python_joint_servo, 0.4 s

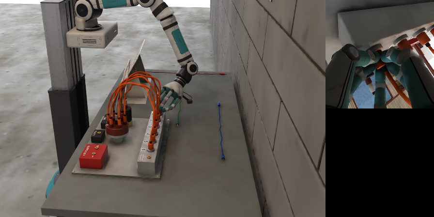R joints 16 70 83 -52 66 155, 477 -308 90, -50 -61 -62, -43 -45 79, 19, tips 0 -14 144, 14 -3 147, 10 16 147, -11 17 147, -15 -3 146. Torso joints 867. Base. Camera 635 -1882 832, -9 90 -42, 100 10 0
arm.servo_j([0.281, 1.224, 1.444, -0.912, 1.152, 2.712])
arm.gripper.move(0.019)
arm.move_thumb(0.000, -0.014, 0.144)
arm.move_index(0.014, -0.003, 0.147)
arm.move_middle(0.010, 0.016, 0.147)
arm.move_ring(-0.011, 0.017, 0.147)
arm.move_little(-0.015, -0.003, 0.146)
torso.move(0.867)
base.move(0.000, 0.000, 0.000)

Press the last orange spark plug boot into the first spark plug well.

arm.servo_j([0.280, 1.217, 1.450, -0.909, 1.150, 2.709])
arm.gripper.move(0.024)
arm.move_thumb(0.000, -0.024, 0.146)
arm.move_index(0.020, -0.006, 0.145)
arm.move_middle(0.013, 0.018, 0.145)
arm.move_ring(-0.013, 0.018, 0.145)
arm.move_little(-0.021, -0.007, 0.146)
